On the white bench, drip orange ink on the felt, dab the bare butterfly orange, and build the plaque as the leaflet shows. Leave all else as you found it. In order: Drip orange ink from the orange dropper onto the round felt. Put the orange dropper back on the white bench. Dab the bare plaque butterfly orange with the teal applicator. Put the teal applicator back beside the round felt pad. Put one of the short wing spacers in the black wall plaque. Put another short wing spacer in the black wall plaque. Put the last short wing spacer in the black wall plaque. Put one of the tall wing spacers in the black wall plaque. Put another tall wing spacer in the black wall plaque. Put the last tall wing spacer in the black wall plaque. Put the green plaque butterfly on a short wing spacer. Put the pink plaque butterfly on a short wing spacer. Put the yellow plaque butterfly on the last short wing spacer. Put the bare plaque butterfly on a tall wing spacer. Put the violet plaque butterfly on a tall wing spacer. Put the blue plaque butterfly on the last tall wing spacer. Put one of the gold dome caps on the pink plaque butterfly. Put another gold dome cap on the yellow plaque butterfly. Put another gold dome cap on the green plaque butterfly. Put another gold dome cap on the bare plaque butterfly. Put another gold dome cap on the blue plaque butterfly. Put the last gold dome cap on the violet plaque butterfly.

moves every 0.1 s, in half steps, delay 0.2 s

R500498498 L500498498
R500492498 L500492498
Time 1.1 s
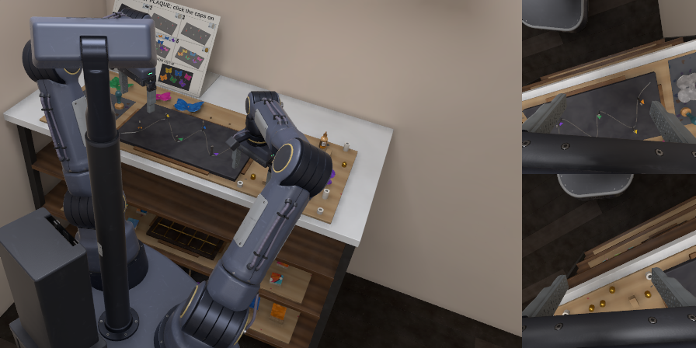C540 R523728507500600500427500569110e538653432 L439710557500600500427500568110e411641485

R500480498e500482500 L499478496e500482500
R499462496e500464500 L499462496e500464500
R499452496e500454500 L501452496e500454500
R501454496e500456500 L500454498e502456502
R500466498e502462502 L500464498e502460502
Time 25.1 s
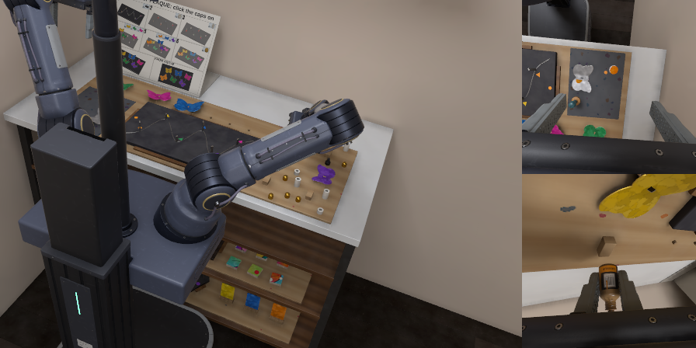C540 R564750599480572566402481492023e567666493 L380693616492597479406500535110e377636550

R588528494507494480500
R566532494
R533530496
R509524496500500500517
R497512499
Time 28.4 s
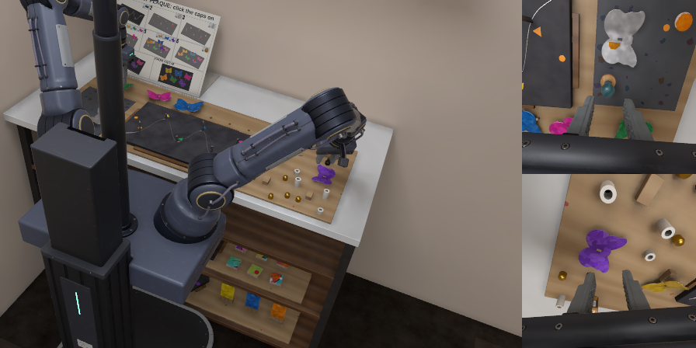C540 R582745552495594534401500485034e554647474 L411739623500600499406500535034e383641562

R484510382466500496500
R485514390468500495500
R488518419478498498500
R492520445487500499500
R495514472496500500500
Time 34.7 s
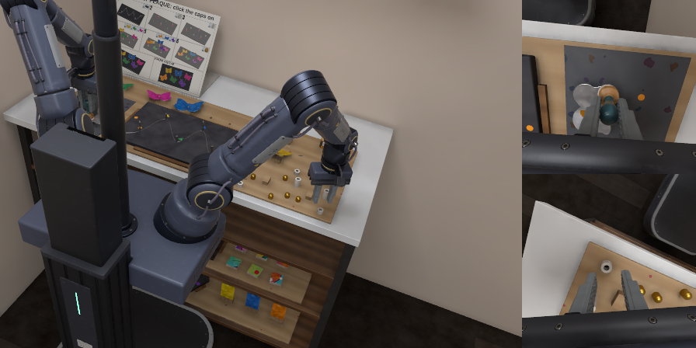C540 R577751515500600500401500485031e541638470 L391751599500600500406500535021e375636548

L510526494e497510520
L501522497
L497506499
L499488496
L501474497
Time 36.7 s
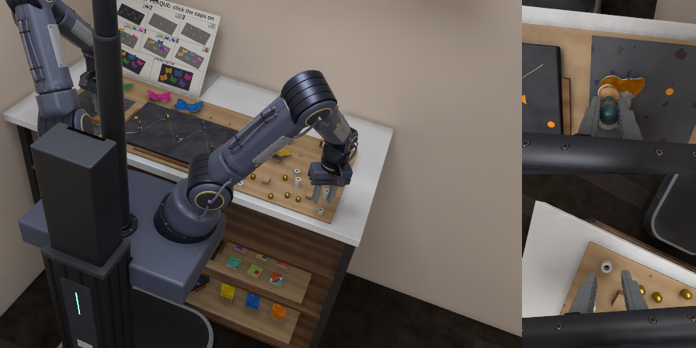C540 R577751515500600500401500485031e541638470 L402753600500600500406500535020e377637552

L493478498
L474478510
L457492517
L466512513
L484526504
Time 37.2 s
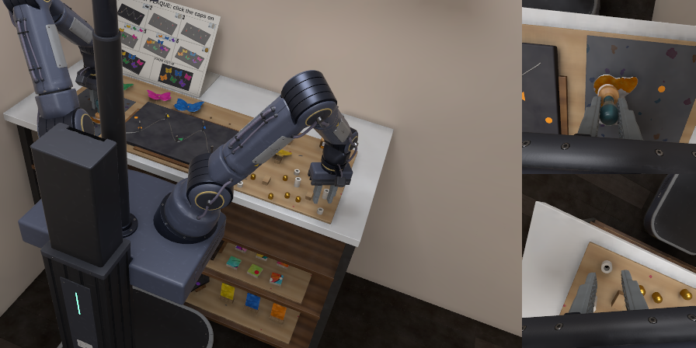C540 R577751515500600500401500485031e541638470 L399750601500600500406500535020e377636550

L497520499
L499504498
L499490498
L501478502
L513478527
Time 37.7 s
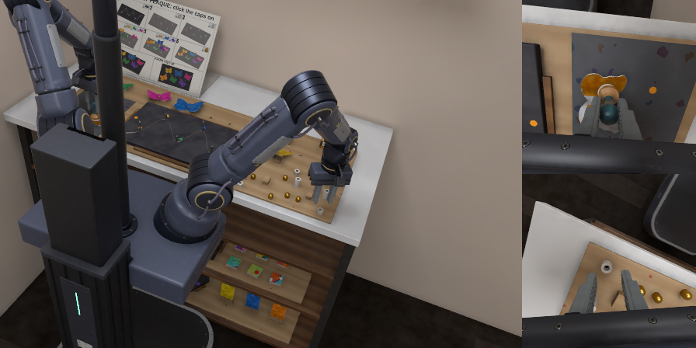C540 R577751515500600500401500485031e541638470 L396753602500600500406500535020e376638552

L523488547
L517498538
hold
hold
hold
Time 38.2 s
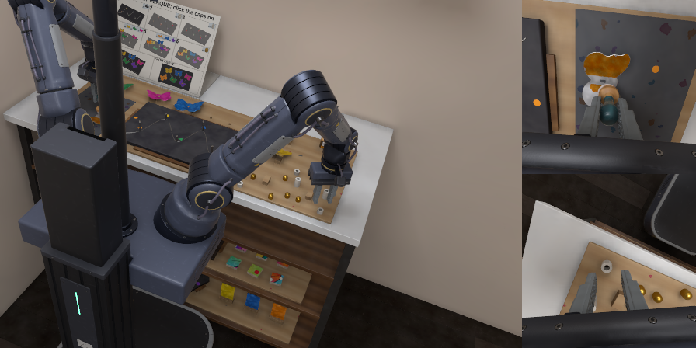C540 R577751515500600500401500485031e541638470 L399750610500600500406500535020e377639556

L499514498
L501528497
L500522496
L499504498
L499490496
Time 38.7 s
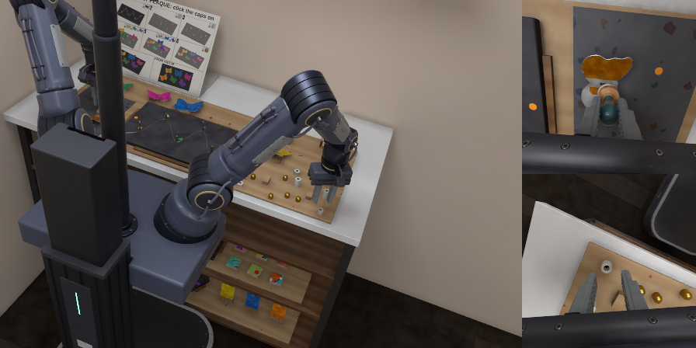C540 R577751515500600500401500485031e541638470 L399753610500600500406500535020e377640557

L502476495
L524478489
L541492480
L535514484
L512526493
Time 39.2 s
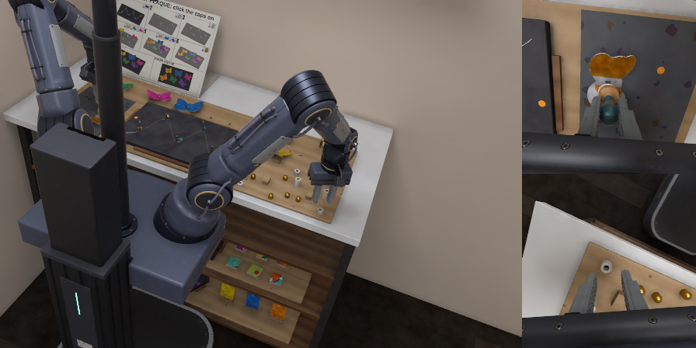C540 R577751515500600500401500485031e541638470 L402750608500600500406500535020e378639555

L499520498
L497504499
L497490497
L497476499
L509478512
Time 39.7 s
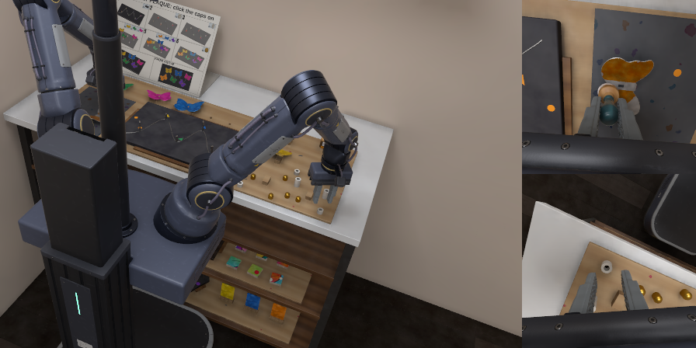C540 R577751515500600500401500485031e541638470 L405753607500600500406500535020e379639558

L518492523
L514514518
L503526507
L497520499
L497504497
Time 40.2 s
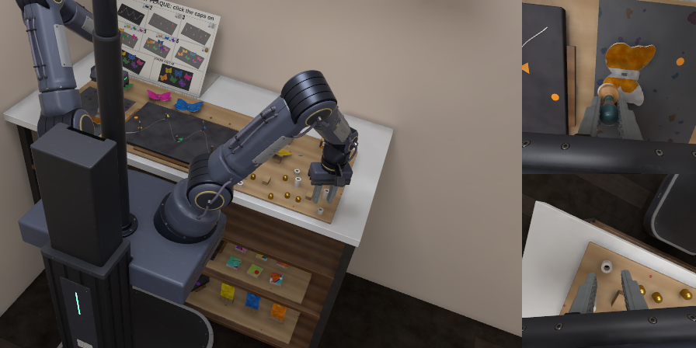C540 R577751515500600500401500485031e541638470 L408752610500600500406500535020e381640559

L499488496
L496474500
L480476510
L465492516
L472514511
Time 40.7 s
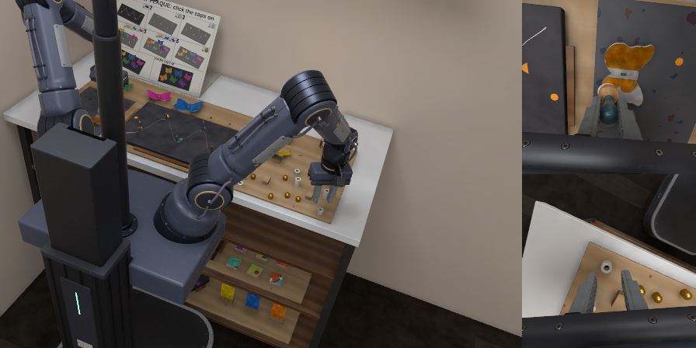C540 R577751515500600500401500485031e541638470 L407751611500600500406500535020e381640559

L488528502
L497522499e497512514
L500504500e495506504
L499488498e496498495
L496474500
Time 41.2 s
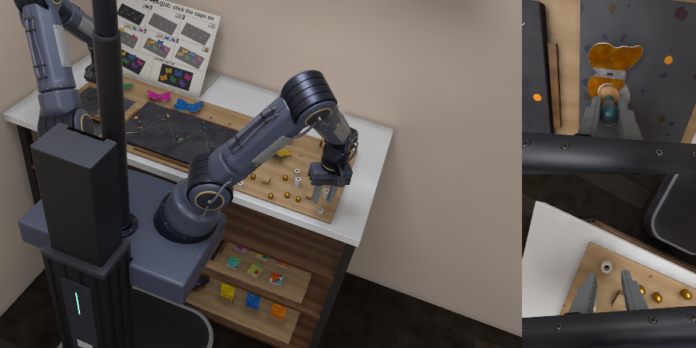C540 R577751515500600500401500485031e541638470 L403754613500600500406500535020e379642560

L479476506
L462492513
L470514512
L486528503
L497520499
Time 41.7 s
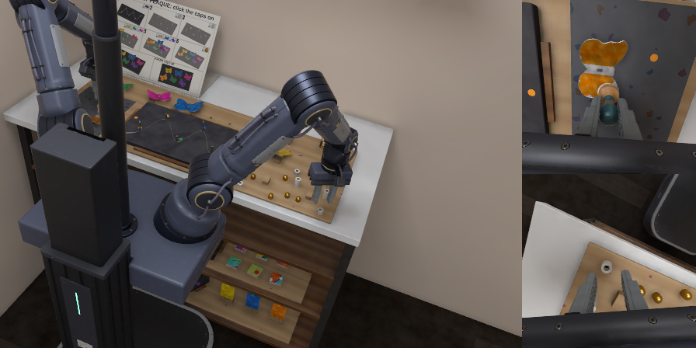C540 R577751515500600500401500485031e541638470 L398751615500600500406500535020e377641558

L499504498
L499488498
L499474498
L499476498
hold
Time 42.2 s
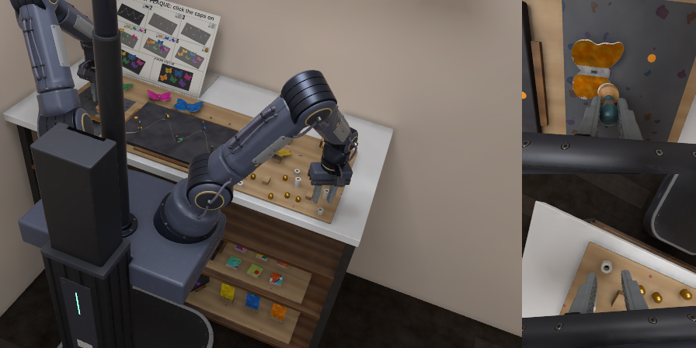C540 R577751515500600500401500485031e541638470 L397752615500600500406500535020e377642560

hold
hold
L511488506
L527480515
L550490530
L563510540
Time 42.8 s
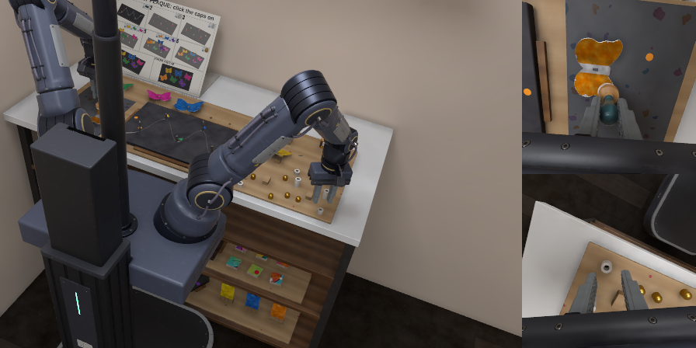C540 R577751515500600500401500485031e541638470 L398750615500600500406500535020e377641558

L554526535
L536530520
L516528507
L503520501500500500514
L497512499
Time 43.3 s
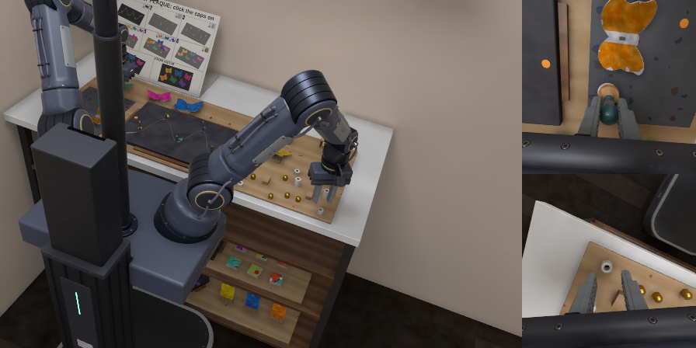C540 R577751515500600500401500485031e541638470 L411752624500600500406500535020e383646568

hold
hold
hold
hold
hold
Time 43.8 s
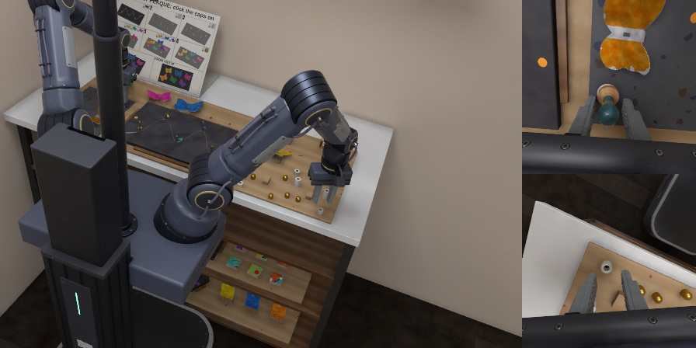C540 R577751515500600500401500485031e541638470 L411756624500600499406500535034e384648570

hold
R499498498500516500500 L499474498
R499498498500534500500 L499450498
R499498498500550500500 L500432500
R499500498500560500500 L497434508500500500515
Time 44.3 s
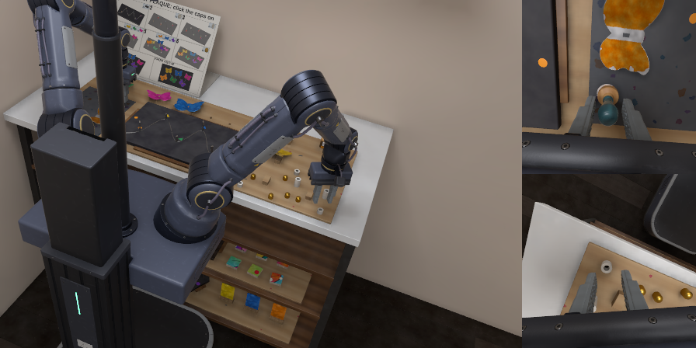C540 R577751515500600500401500489031e541638470 L411754624500600499406500535034e384647569

R500498500500556500500 L493448537500504500500
R499498498500540500500 L488472569500508500540
R498498501500522500500 L482494597500512500540
L479512607500514500540
L478526605502514499539
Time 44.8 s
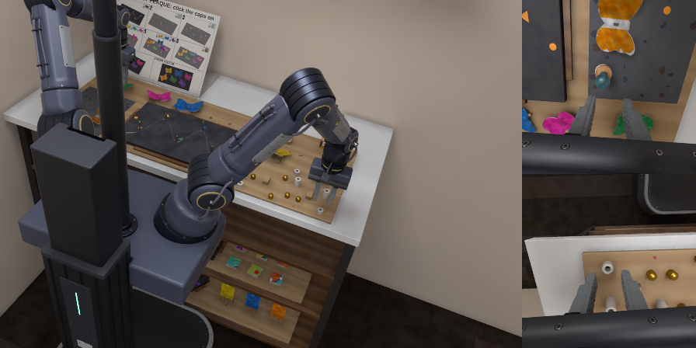C540 R577750515500600500406500533031e541637472 L410740631500600500407500538041e383645567

L482538597502512499500
L486542570503508501500
L492542540
L495524515
hold
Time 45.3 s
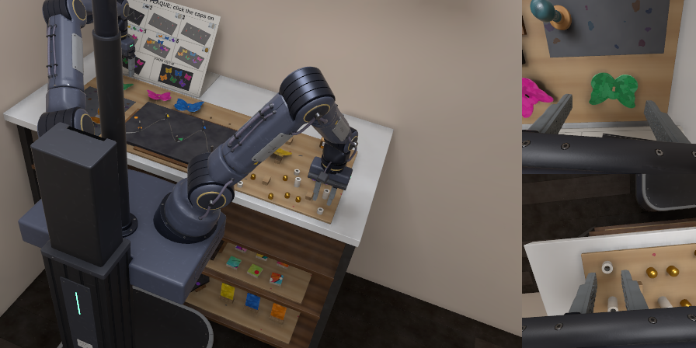C540 R577750515500600500407500537031e540637472 L405747657500600499412501548095e387664584

hold
hold
R499514498
R499530496
R499542496e533522502
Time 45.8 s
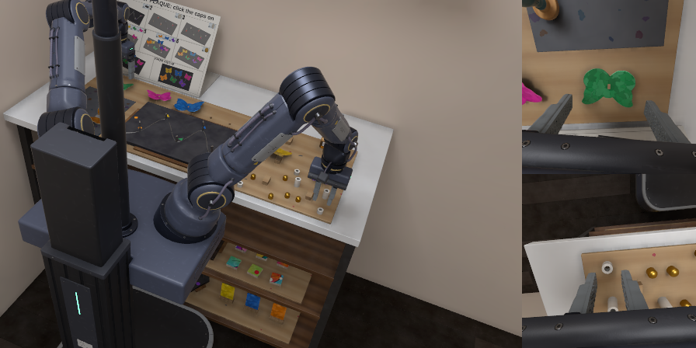C540 R577751515500600500407500536031e540637472 L405750659500600500412500548095e388667586

R499544498
R499534498
R499524498
hold
R499502498
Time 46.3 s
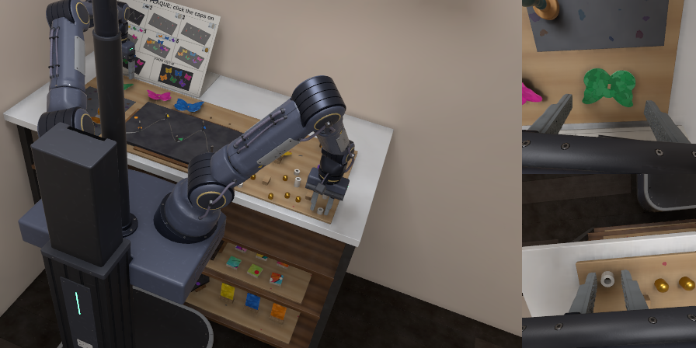C540 R577761515500600500407500536031e547642473 L405750659500600500412500548095e388666586

hold
R499500498500500500481
hold
hold
hold
hold
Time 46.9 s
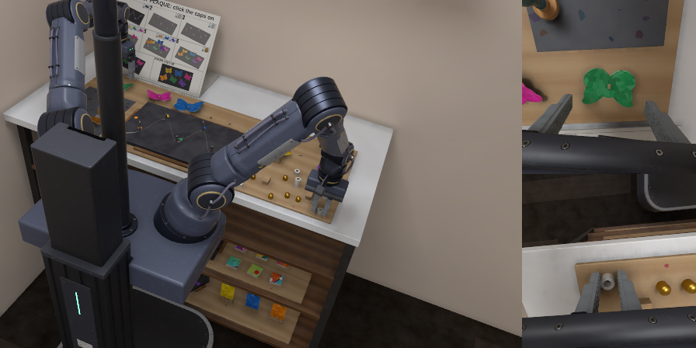C540 R577762515500600500407500536016e548643473 L405750659500600500412500548095e388666586

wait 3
R494476502
R487454511
R466446535
R445450558
R430458574
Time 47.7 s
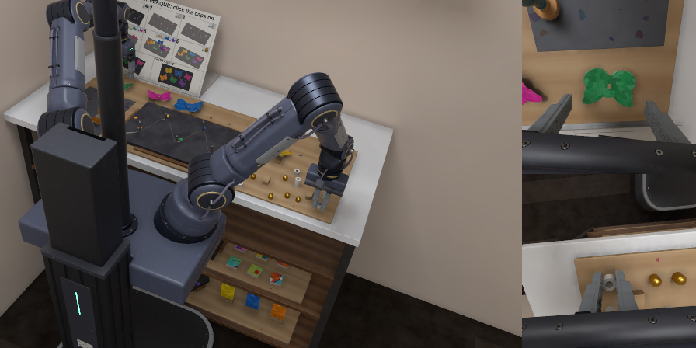C540 R575756517500600500407500536016e545640473 L405750659500600500412500548095e388666586

R424468581
R424478581
R424484581
R422488582e523516543
R421490584
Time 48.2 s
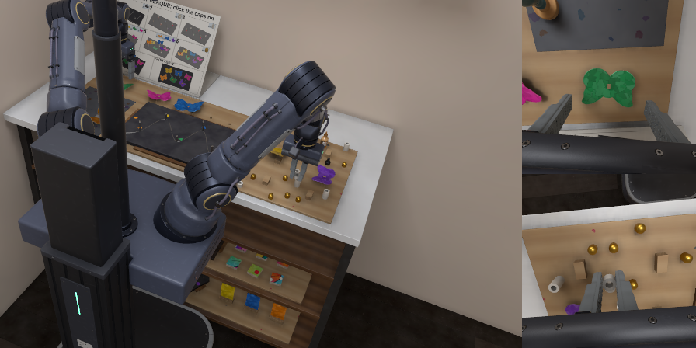C540 R557747537500600500407500536016e541637478 L405751659500600500412500548095e388666586

R423494584
R423496584
R422498582
R424500581
R422502582
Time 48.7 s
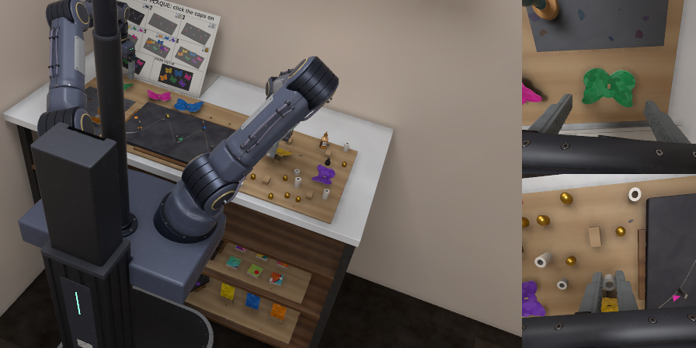C540 R536745559500600500407500536016e546642493 L405751659500600500412499548095e388666586

R424506581e494536588
R432512574e491536583
R446516560e489532571
R469520531
R487522511
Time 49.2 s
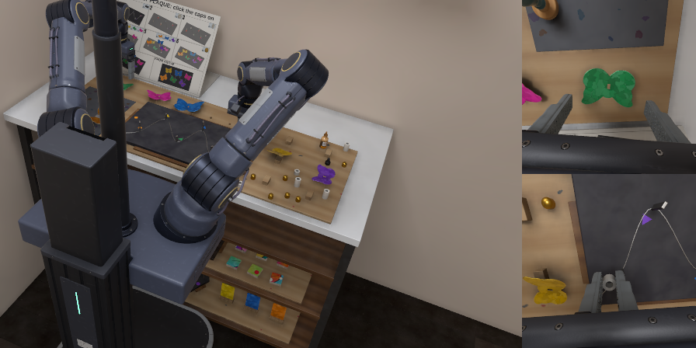C540 R517748580500600500407500536016e544650515 L405751659500600500412500548095e388666586

R498514501 L501498497
hold
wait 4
R503500497
hold
hold
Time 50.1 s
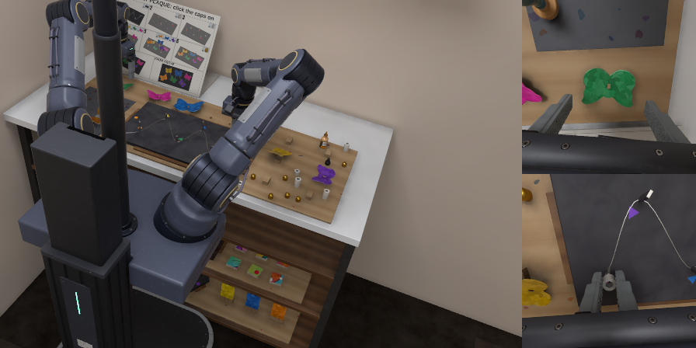C540 R514751583500600500407500536016e543653521 L405751659500600500412500548095e388666586

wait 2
R499502496
R498504494498500501500
R500504494
R500504494498500501500
R500504496
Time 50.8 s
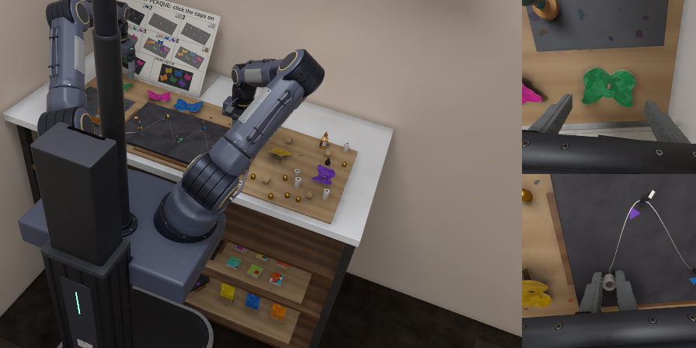C540 R514752582500600500407500536016e543653521 L405751659500600500412500548095e388666586

R499504496
R499504498
R499506498
R501506497
R501508497
